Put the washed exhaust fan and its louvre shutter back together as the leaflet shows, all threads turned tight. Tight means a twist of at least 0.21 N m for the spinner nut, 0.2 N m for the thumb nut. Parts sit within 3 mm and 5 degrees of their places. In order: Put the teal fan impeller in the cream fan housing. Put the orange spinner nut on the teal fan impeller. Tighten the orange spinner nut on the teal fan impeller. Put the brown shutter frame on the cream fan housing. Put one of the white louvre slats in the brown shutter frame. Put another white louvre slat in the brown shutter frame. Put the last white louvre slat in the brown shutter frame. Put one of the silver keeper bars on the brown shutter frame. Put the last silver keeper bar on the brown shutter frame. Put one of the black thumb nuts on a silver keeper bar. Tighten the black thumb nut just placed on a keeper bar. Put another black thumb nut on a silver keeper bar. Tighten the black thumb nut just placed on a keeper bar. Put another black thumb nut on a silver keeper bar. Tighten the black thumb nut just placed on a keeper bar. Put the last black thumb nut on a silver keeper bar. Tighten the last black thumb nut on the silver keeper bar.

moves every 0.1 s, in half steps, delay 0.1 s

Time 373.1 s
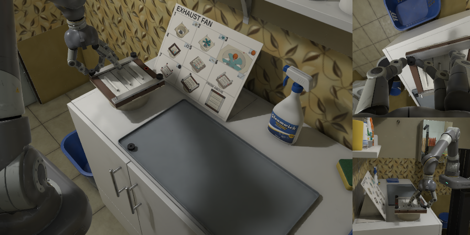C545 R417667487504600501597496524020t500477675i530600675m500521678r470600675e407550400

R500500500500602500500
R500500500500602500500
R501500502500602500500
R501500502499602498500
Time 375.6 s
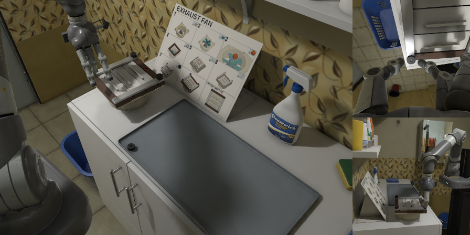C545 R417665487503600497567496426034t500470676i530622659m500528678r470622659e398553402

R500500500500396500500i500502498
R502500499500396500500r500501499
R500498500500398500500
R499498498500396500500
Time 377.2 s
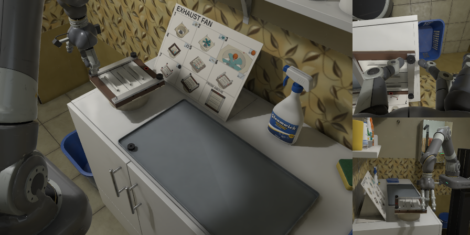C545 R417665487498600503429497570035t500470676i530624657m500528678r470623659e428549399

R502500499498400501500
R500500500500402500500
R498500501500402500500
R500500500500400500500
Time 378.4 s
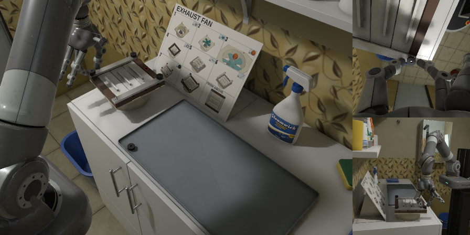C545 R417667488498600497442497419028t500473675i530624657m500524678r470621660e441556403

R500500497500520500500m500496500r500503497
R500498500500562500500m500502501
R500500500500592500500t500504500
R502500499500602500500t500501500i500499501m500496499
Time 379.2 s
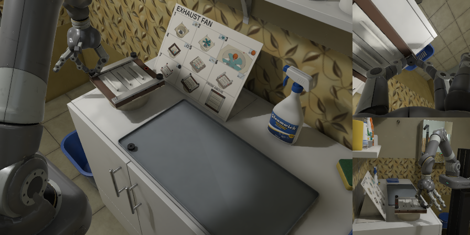C545 R417667487497600500401497515020t500477675i530620661m500520677r470617663e433552401

R502498499502604499500i500492506r500492505
R502500499500604500500i500492506r500494504
R502500499500602500500i500492505r500494504
R500498500500602500500i500492505r500493504
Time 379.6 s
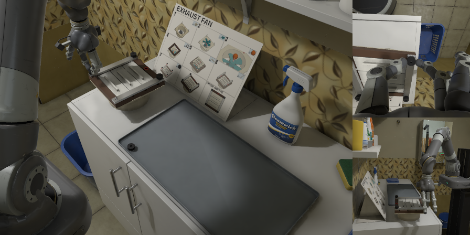C545 R417667487498600503450497586020t500477675i530610668m500521678r470608670e425549400

R500498500500602500500i500492505r500494503
R500500500500602500500i500492504r500497502
R500500500500604500500r500496502
R500500500500604500500
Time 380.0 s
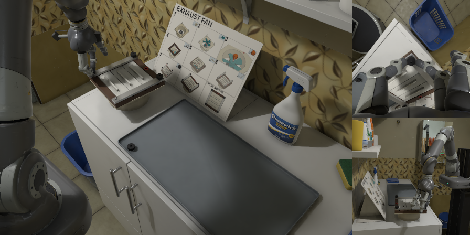C545 R417667487501600503527497596020t500477675i530600674m500520678r470603673e418549400

R500500500502602499500i500495502r500498501
R500500500500602497500r500498501
R500500500500602500500
R500500500500602500500
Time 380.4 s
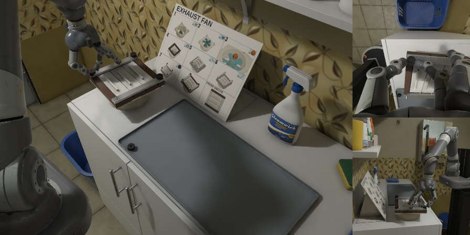C545 R417667487503600502587496549020t500477675i530596676m500520678r470599675e410550400

R502500499500602500500
R500500500500602500500
R500500500500582500500
R500500500500542500500
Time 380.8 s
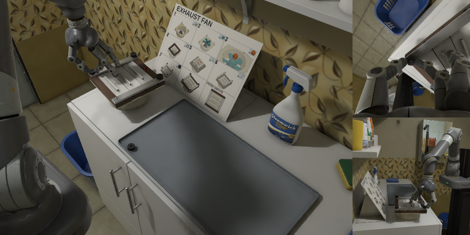C545 R417667487503600499597497478019t500477675i530595676m500520678r470598675e403552401

hold
hold
hold
hold
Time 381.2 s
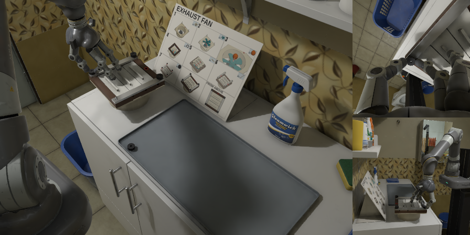C545 R417667487503600499596497474019t500477675i530595676m500520678r470598675e403552402

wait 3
Rt500503500m500496499
Rt500501500m500499500
Rt500499500m500501500
Rt500497500m500503500
Rt500496500m500503500
hold
Ri500508496m500503500r500507496
Rt500498500i500516491r500515491
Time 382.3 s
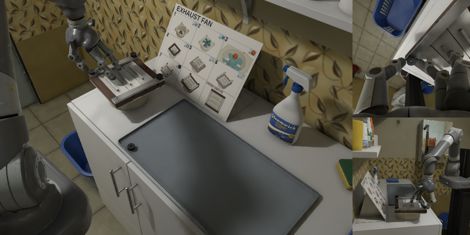C545 R417667487503600499596497474027t500473676i530595676m500524678r470599675e403552402

R500500500i500517490m500502500r500516490
Ri500516490r500515490
R500502500500500497500i500513491r500512491
R497506500499502493500t500499500i500510492r500510492
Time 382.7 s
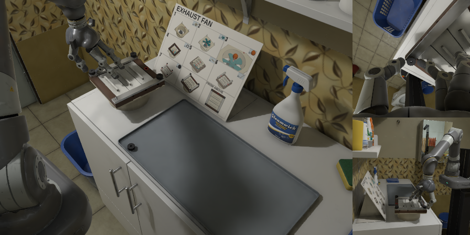C545 R417667487503600499596496474030t500472676i530614665m500526678r470616664e403552402

R497506500i500508494
R498502501499500496500
Rr500502498
Ri500501499
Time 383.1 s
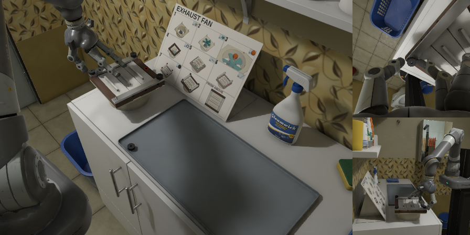C545 R416668488507600498596492473031t500471676i530624657m500526678r470624658e401553402

Rt500504500m500495500
hold
Rt500504500m500495500
Rt500504500m500499500
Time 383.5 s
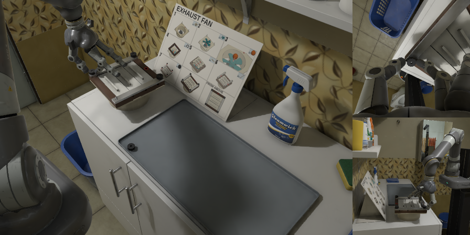C545 R416668488507600498596492473025t500474676i530625657m500523678r470622659e401553402

Rt500504500
Rt500504500
Rt500502499i500499501m500494498
Rt500510496i500494505m500480492r500499501
R502500499t500518492i500493506m500467485r500496504
Rt500522491i500493506m500464483r500492506
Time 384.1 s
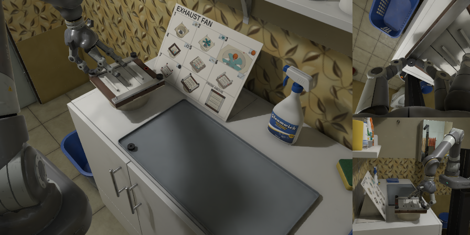C545 R417668487507600498596492473019t500478675i530621660m500520677r470621660e401553402

Ri500492506r500491507
R499502498t500522491i500492506r500492506
R499502498500506500500i500492506r500492505
R499502498500520500500i500492505r500492505
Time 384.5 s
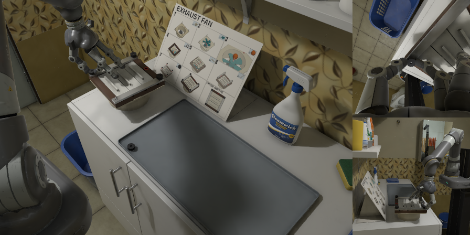C545 R417669487507600498596493472018t500478675i530612667m500520677r470611668e401553402

R500502500500532500500i500492505r500493504
R500502500500534500500i500492505r500492504
R500502500500534500500i500492504r500493504
R500502500500534500500i500494503r500494503
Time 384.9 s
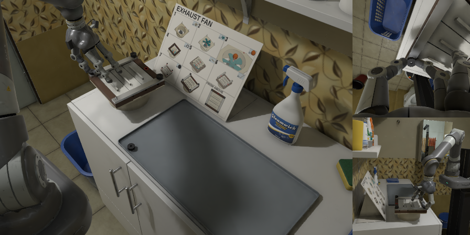C545 R417669488506600497586493449018t500478675i530603673m500520677r470601673e399554403

R500502500500534500500r500494503
R500502500500534500500i500496502r500496502
R500502500500536500500
R500502500500534500500i500496502r500498501
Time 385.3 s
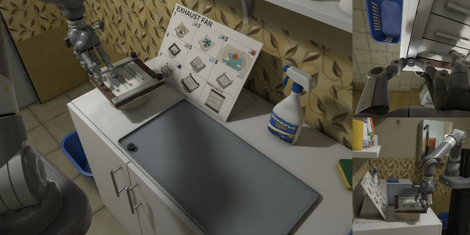C545 R417669488505600495569493428018t500478675i530597675m500520677r470596676e397556404

R500500500500534500500
R500500500500534500500
R500502500500534500500
R500502500500534500500
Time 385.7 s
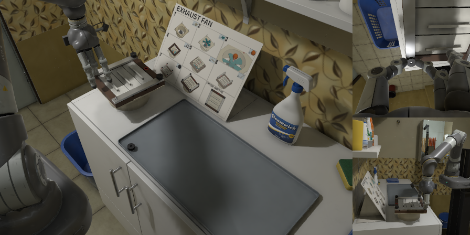C545 R417669488504600494552493415018t500478675i530595676m500520677r470595676e396557404

R500502500500534500500
R500502500500534500500
R500500500500528500500
R500500500500514500500
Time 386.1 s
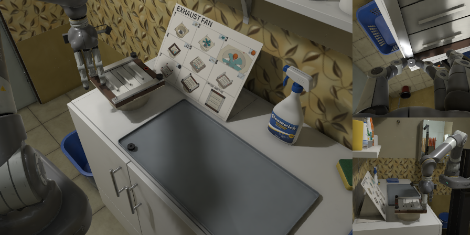C545 R417669488502600493527493404018t500478675i530595676m500520677r470595676e393558405

R498502501500504500500
hold
hold
R500500500500516500500
R499500498500530500500
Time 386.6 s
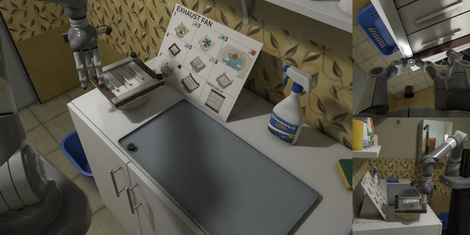C545 R417669488502600493524493403018t500478675i530595676m500520677r470595676e393559405

R499502498500534500500
R500502500500532500500
R500500500500520500500
R500500500500508500500
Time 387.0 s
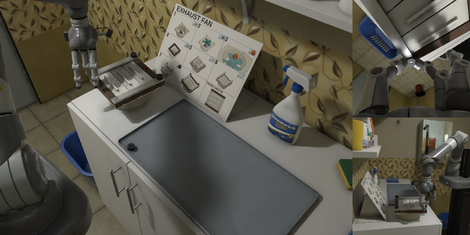C545 R417669488500600493501493400018t500478675i530595676m500520677r470595676e392560406

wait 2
Rt500511496m500482494
Rt500501500m500499500
Rt500498500m500501500
Rt500497500m500502500
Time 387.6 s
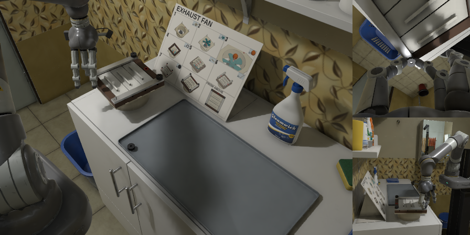C545 R417668488500600493499493400021t500477675i530595676m500521678r470595676e392560406

Rt500497500m500503500
Rt500497500
hold
Rt500498500i500511494m500502500r500511494
Ri500517491r500517491
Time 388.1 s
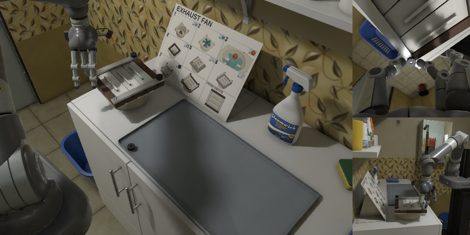C545 R417669488500600493499493400028t500473676i530595676m500525678r470595676e392560406

Rt500498500i500519489r500519489
R500500500500492500500t500497500i500515489m500502500r500515489
R499500498500478500500m500502500r500509493
R502500499501470502500i500507495r500510492
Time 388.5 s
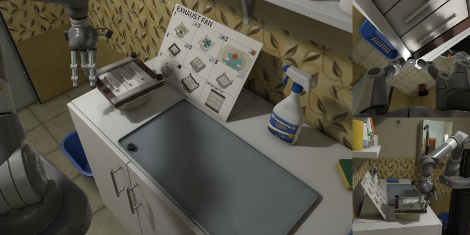C545 R417669488501600493503493400032t500471676i530614666m500526678r470615665e392559405

R502498499501466502500i500506495r500508494
R502498499500464500500i500506495
R500498500502462499500i500507494
R499500498503462500500r500501499
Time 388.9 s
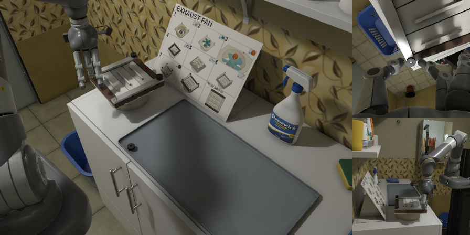C545 R417669488502600494530494405034t500470676i530620661m500528678r470623658e394557405

R499498498500464500500r500502498
R500498500500464500500
R500500500500464500500
R500498497500464500500
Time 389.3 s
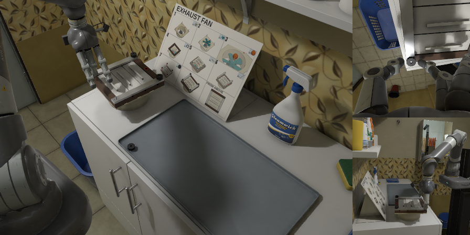C545 R417668488504600495556494417034t500470676i530624657m500528678r470623659e396556404

R500498500500464500500r500503497
R500498500500464500500
R500500500500464500500
R499500498500464500500
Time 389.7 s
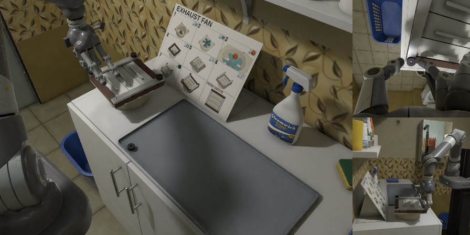C545 R417668488505600497577494436034t500470676i530624657m500528678r470623659e398554403

R499498498499464498500
R500498500499466498500
R502498499499468498500
R502498499500472500500
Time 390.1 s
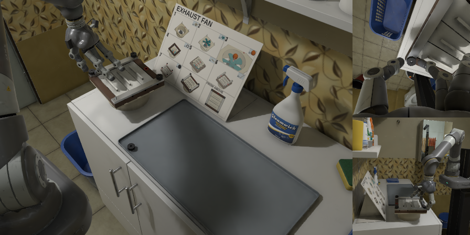C545 R417668487507600497591493460034t500470676i530624657m500528678r470622659e400553402

R500498500500478500500
R500500500500486500500
hold
hold
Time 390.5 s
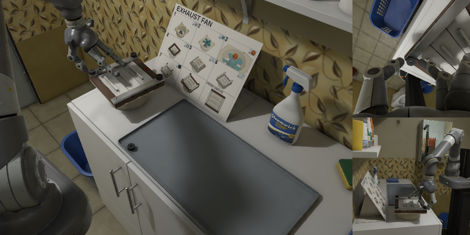C545 R416668487507600498596493474034t500470676i530624657m500528678r470622659e401553402

hold
R500502500500502500500
R500506500t500504500m500496500r500502498
Rm500495500
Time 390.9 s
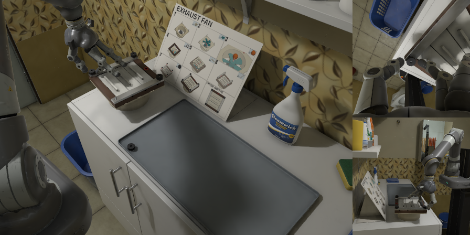C545 R416668487507600498596493473034t500470676i530624657m500527678r470622659e401553402

Rt500504500m500495500
Rt500504500m500495500
Rt500504500m500495500
Rt500504500m500495500
Rt500499500m500499499
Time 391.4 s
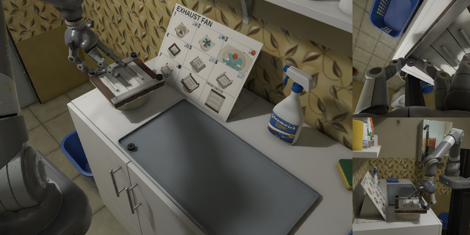C545 R416669487507600498596493473023t500475676i530624657m500522679r470621660e401553402

Rt500508497i500498501m500486494r500501499
Rt500516494i500495504m500473488r500498502
Rt500523490i500492506m500464482r500494505
Ri500492506m500466483r500492506
R498500501t500522491i500492506m500466483r500491506
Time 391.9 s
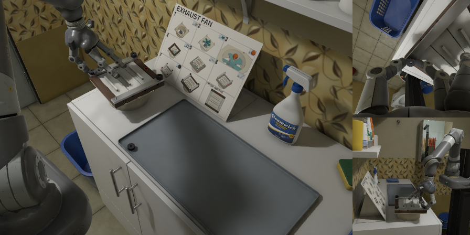C545 R417669487507600498596493472019t500477675i530617663m500519677r470616664e401553402

R498502501500502500500i500492505r500493505
R500502500500514500500i500492505r500492505
R500502500500526500500i500492505r500492505
R498500501500532500500i500492505
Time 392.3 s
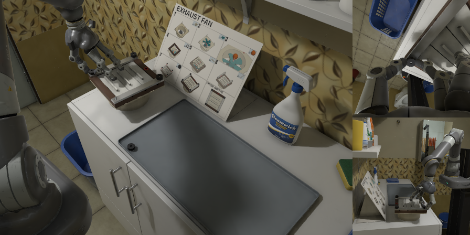C545 R417669487507600497593493463018t500478675i530608669m500519677r470606671e400554403

R500500500500534500500i500492505r500495503
R500502500500534500500i500492504r500496502
R500500500500534500500i500492504r500496502
R500500500500532500500
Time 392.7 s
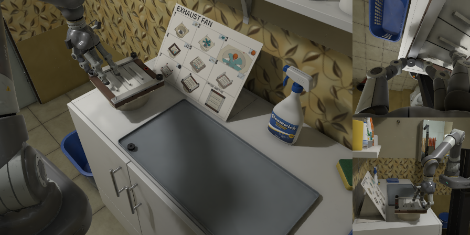C545 R417669488506600496582493443018t500478675i530600674m500519677r470601674e398555403

R500502500500530500500i500496502r500497501
R500500500500520500500
hold
Rr500497501
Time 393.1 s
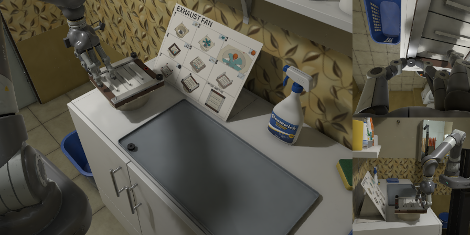C545 R417669488505600495571493430018t500478675i530595676m500519677r470597675e397556404

R500500500500502500500
R500500500500504500500
R500500500500512500500
R500500500500520500500
R500500500500524500500
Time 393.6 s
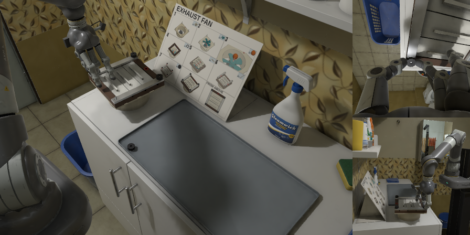C545 R417669488505600495566493425018t500478675i530595676m500519677r470595676e397556404

R500500500500524500500
R500500500500516500500
hold
hold
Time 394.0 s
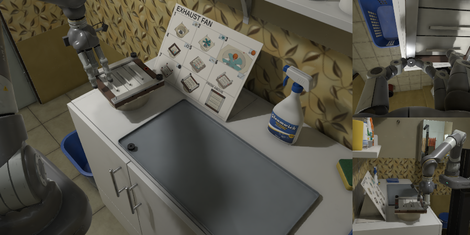C545 R417669488504600494558493419019t500478675i530595676m500520677r470595676e396557404

Rt500516494m500473489
Rt500506498m500491497
Rt500499500m500501500
Rt500498500m500502500
R500502500t500497500m500502500
Rt500496500m500503500
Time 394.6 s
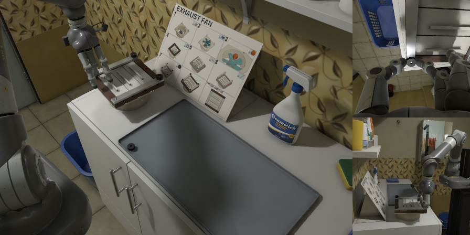C545 R416669488504600494557493418024t500475675i530595676m500523678r470595676e396557405

Rt500494500i500514493m500506499r500514493
Ri500520489m500505500r500520489
Rt500497501i500522486r500522486
Ri500516489r500515489
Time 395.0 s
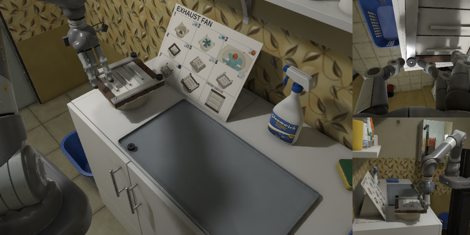C545 R416669488504600494557493418034t500470675i530612667m500528678r470612667e396557405

Ri500511491r500511491
Ri500507494r500507494
Rr500505496
Ri500503497
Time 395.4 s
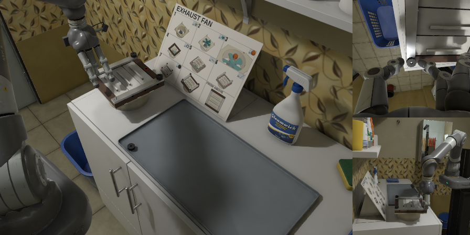C545 R416669488504600494557493418035t500470676i530620661m500528678r470624657e396557405

Ri500503497
R502496499
R502474496503500500500i500503497
R506452488507498499500t500499500i500503497
R518450465518498501500i500506494
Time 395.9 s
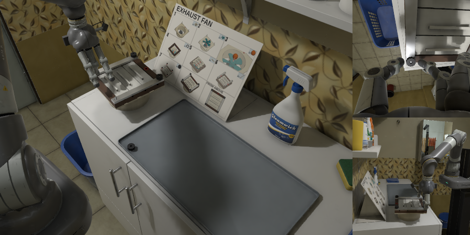C545 R417666487504600496557494418035t500470676i530618663m500528678r470625657e396553401

R530464442528498500500
R541474426533496499500
R544480418533496499500
R548488413527496499500
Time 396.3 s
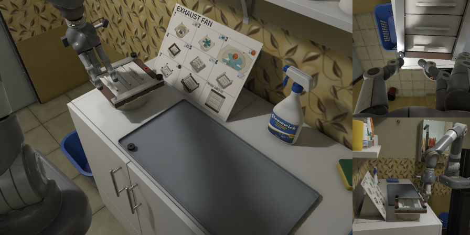C545 R424658475504598517560512421036t500469676i530619662m500528678r470625657e402535378

R551496407520496496500
R553502406512496496500
R553508406503496495500
R552516409495498497500
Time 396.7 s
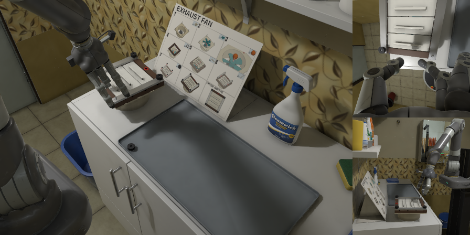C545 R435657455505595531563522425036t500469676i530619662m500528678r470625657e412527359

R552522412489498496500
R552526414483498495500
R550532416477498498500
R550540419472498500500
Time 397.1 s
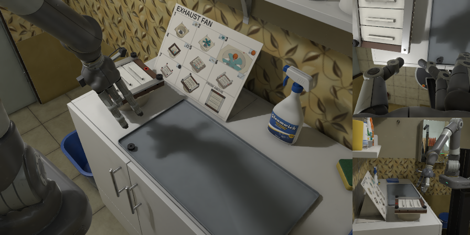C545 R446662435507597524565514425036t500469676i530619662m500528678r470625657e416525354

R549548424467498501500
R542552435467498504500
R534554450473498504500e491526582
R520550468481500502500
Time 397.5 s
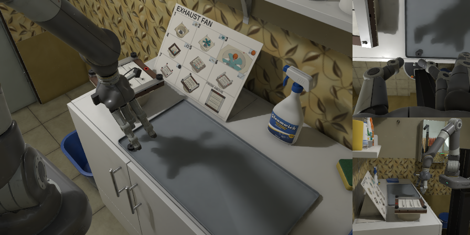C545 R455671420505600505566500425036t500469676i530619662m500528678r470625657e416528363

R510542484490500500500
R505526493
hold
hold
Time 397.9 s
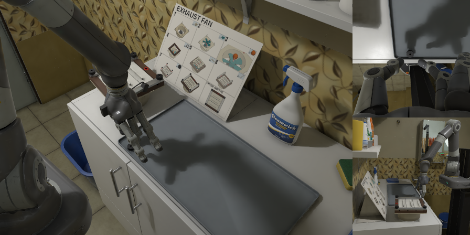C545 R458681415504600495566494425036t500469676i530619662m500528678r470625657e416532375

hold
hold
R500520500
R500540500
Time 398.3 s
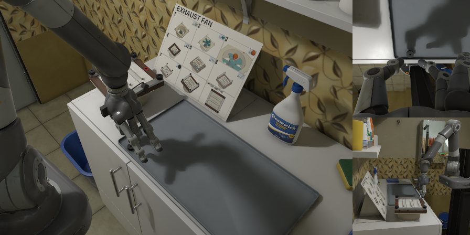C545 R458681415504600496566494425036t500469676i530619662m500528678r470625657e416532375

R501548502
R501542502
R502530499500500500500
R500518497
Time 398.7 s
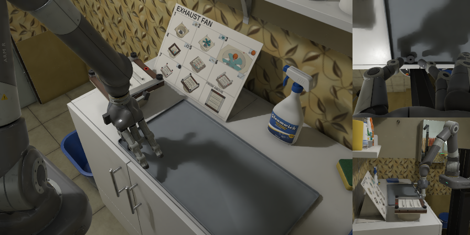C545 R458691415504600495566494425036t500469676i530619662m500528678r470625657e418537385

R499512498
R500508500
hold
hold
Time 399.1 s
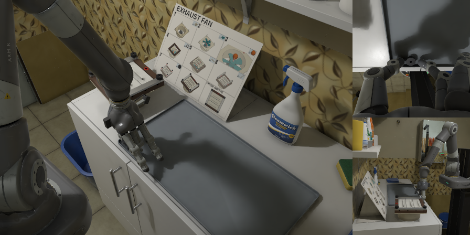C545 R458693415504600496566494425035t500470676i530619662m500528678r470625657e419538386

Rt500508500m500492500
Rt500501500m500497499
Rt500504499i500503497m500493498r500495504
Rt500507498i500498502m500492497r500493506
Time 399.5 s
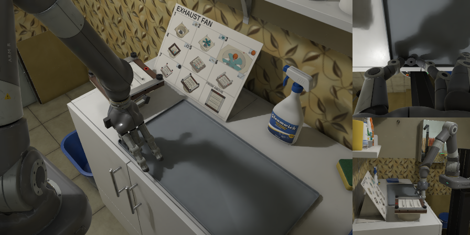C545 R458693415504600496567495426029t500471676i530619662m500524678r470625657e419538385

Ri500495504r500493506
Ri500494505r500492506
Ri500494504r500492506
Ri500495504r500492506
